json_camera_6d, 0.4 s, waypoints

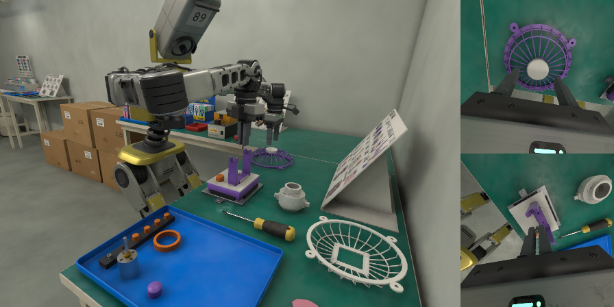R 41 -39 746, -4 94 33, 71 26 -66, 8. L 185 -59 1036, -3 94 33, -51 27 -82, 70. Base. Camera 375, 3 -94 -33
{"right": {"position": [0.041, -0.039, 0.746], "rotation": [0.704, -0.207, 0.680, 0.709, 0.259, -0.656], "gripper": 0.008}, "left": {"position": [0.185, -0.059, 1.036], "rotation": [0.860, 0.188, -0.474, -0.509, 0.268, -0.818], "gripper": 0.070}, "base": [0.000, 0.000, 0.000]}

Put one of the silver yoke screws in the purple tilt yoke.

{"right": {"position": [0.040, 0.020, 0.768], "rotation": [0.704, -0.213, 0.678, 0.709, 0.258, -0.656], "gripper": 0.000}, "left": {"position": [0.185, -0.059, 1.035], "rotation": [0.860, 0.188, -0.474, -0.509, 0.267, -0.818], "gripper": 0.070}, "base": [0.000, 0.000, 0.000]}
